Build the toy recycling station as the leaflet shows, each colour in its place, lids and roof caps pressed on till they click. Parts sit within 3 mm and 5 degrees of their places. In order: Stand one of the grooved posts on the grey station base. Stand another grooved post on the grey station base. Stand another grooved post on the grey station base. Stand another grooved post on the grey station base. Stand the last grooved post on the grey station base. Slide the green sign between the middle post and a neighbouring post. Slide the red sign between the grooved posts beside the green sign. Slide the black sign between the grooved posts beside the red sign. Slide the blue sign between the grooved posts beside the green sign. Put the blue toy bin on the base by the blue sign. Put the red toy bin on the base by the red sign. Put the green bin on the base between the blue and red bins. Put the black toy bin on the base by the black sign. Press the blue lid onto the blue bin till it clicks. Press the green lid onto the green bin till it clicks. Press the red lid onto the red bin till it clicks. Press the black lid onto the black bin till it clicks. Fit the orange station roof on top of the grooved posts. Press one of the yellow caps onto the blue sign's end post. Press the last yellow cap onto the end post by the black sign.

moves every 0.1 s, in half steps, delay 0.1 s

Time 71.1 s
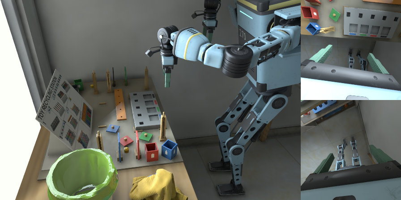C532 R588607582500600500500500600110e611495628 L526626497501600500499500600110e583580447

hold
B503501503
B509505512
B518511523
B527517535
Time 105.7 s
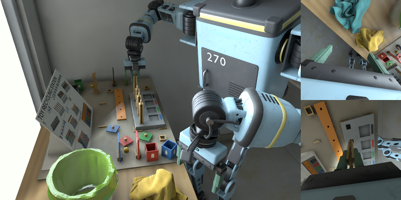C532 R487652541500600500599500515019e518568605 L537626358501600501436500577110e613581356

R503504497
hold
R500500500
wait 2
R501514501
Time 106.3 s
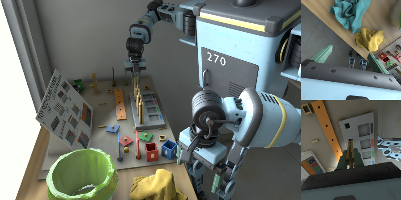C532 R487652541500600500599500515019e518568605 L537626358501600501436500577110e613581356

R501526501
R499526501
R499522501
R501520501
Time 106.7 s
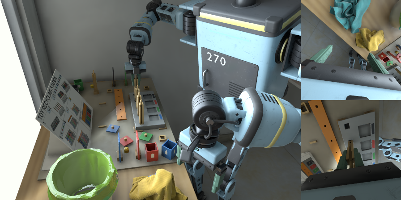C532 R487657541500600500599500515019e516569604 L537626358501600501436500577110e613581356

R501520499
R500520500
R500516500
R500510500
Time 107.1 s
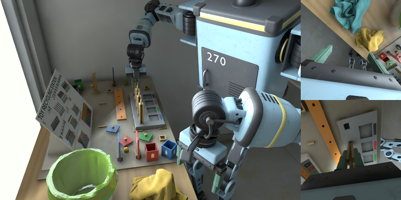C532 R487662541500600500599500515019e514569603 L537626358501600501436500577110e613581356

hold
hold
R500500500500500500515
hold
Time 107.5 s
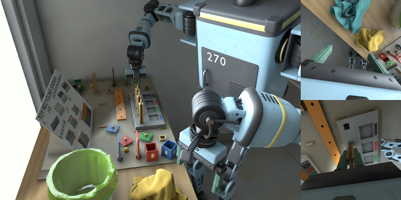C532 R487662541500600500599500515020e513569602 L537626358501600501436500577110e613581356

hold
hold
R500496500
R501484501
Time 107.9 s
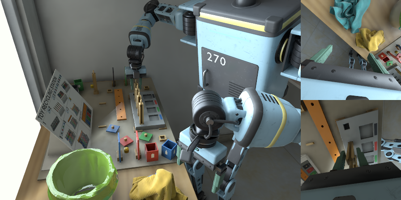C532 R487662541500600500599500515034e513569603 L537626358501600501436500577110e613581356

R501466501
R500444503
R499430501e534498520
R490432507e530502516
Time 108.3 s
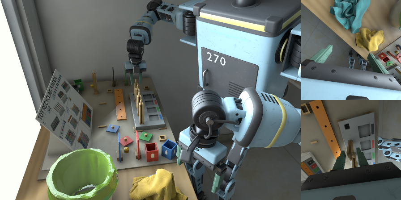C532 R487653542500600500599500515034e517568605 L537626358501600501436500577110e613581356

R477442513500500500508e522504510
R451460526
R426476540
R410488547
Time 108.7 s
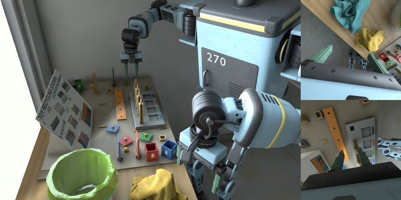C532 R477641547500600500599500515042e522568607 L537626358501600501436500576110e613581356

R403496548
R400500548
R400502548
R403504548
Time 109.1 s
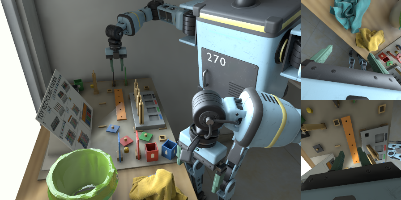C532 R458641557500600499599500515042e517568605 L537626358501600501436500577110e613581356

R403504548
R402506546
R403508545
R412510543
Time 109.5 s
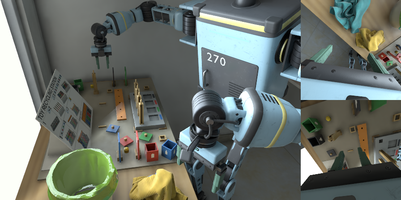C532 R436642567501600499599500515042e507569598 L537626358501600501436500577110e613581356

R427512536
R452516525
R475518512503500503500
R488512505
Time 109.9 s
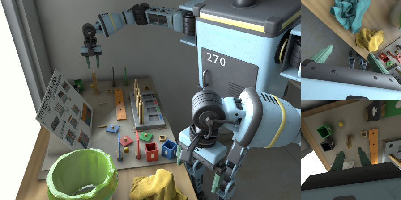C532 R423645574500600500599500515042e496571588 L537626358501600501436500577110e613581356

R496506501
R500502500500500500500
hold
hold
R501514501
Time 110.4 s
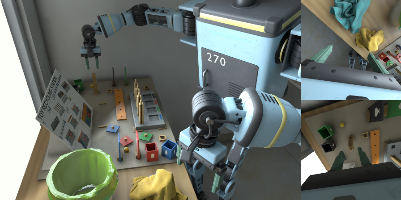C532 R422646574500600500599500515042e495571587 L537626358501600501436500577110e613581356

R501528501
R501546501
R500556500
R500558500
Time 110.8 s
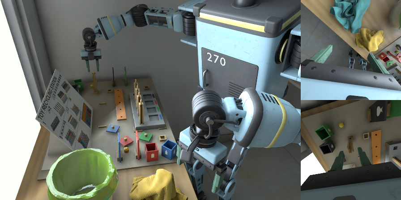C532 R422653574500600500599500515042e494573585 L537626358501600501436500577110e613581356

R501552501
R501536501
R500524500
hold
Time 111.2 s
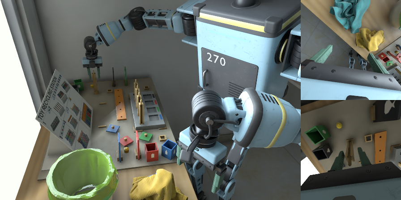C532 R422663574500600500599500515042e492576582 L537626358501600501436500577110e613581356

R500504500
hold
R500500500500498500460
R500500500500498500460
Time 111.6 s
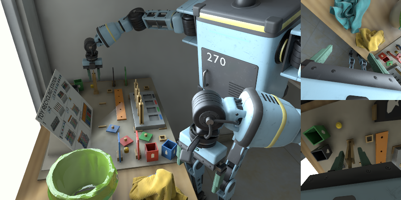C532 R422664574500600500599500515042e491576582 L537626358501600501436500577110e613581356

R500500500500500500466
hold
hold
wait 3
R501484501
